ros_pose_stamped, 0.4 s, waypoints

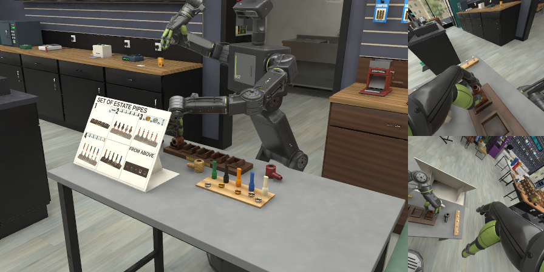R 408 -124 448, 0 0 -100, 100 0 0, 96, tips 15 -12 123, 21 106 124, 4 106 125, -13 107 122, -28 104 102. L 499 43 92, -39 -14 -91, -14 99 -9, 12, tips 15 -33 124, 23 -60 125, 7 -62 125, -10 -43 56, -22 -42 51. Base. Camera 1267 1443 642, -51 -79 -34, -84 54 1
right_pose: {position: {x: 0.4083, y: -0.1241, z: 0.4479}, orientation: {x: -0.707, y: -0.707, z: 0.001, w: 0.001}}
right_gripper: {position: 0.0960}
right_thumb: {thumb_x: 0.0149, thumb_y: -0.0119, thumb_z: 0.1231}
right_index: {index_x: 0.0211, index_y: 0.1056, index_z: 0.1242}
right_middle: {middle_x: 0.0039, middle_y: 0.1062, middle_z: 0.1253}
right_ring: {ring_x: -0.0126, ring_y: 0.1067, ring_z: 0.1216}
right_little: {little_x: -0.0282, little_y: 0.1043, little_z: 0.1022}
left_pose: {position: {x: 0.4989, y: 0.0429, z: 0.0924}, orientation: {x: 0.059, y: -0.976, z: 0.057, w: 0.202}}
left_gripper: {position: 0.0125}
left_thumb: {thumb_x: 0.0151, thumb_y: -0.0333, thumb_z: 0.1236}
left_index: {index_x: 0.0233, index_y: -0.0595, index_z: 0.1249}
left_middle: {middle_x: 0.0067, middle_y: -0.0619, middle_z: 0.1247}
left_ring: {ring_x: -0.0104, ring_y: -0.0431, ring_z: 0.0556}
left_little: {little_x: -0.0220, little_y: -0.0416, little_z: 0.0509}
base: {forward: 0.0000, left: 0.0000, turn_left: 0.000}

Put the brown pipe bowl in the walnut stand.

right_pose: {position: {x: 0.4082, y: -0.1240, z: 0.4480}, orientation: {x: -0.707, y: -0.707, z: 0.001, w: 0.000}}
left_pose: {position: {x: 0.4979, y: 0.0426, z: 0.0892}, orientation: {x: 0.052, y: -0.977, z: 0.061, w: 0.200}}
left_gripper: {position: 0.0000}
left_thumb: {thumb_x: 0.0169, thumb_y: -0.0573, thumb_z: 0.1136}
left_index: {index_x: 0.0214, index_y: -0.0504, index_z: 0.1219}
left_middle: {middle_x: 0.0049, middle_y: -0.0463, middle_z: 0.1173}
left_ring: {ring_x: -0.0106, ring_y: -0.0434, ring_z: 0.0554}
left_little: {little_x: -0.0215, little_y: -0.0415, little_z: 0.0508}
base: {forward: 0.0000, left: -0.0001, turn_left: 0.000}
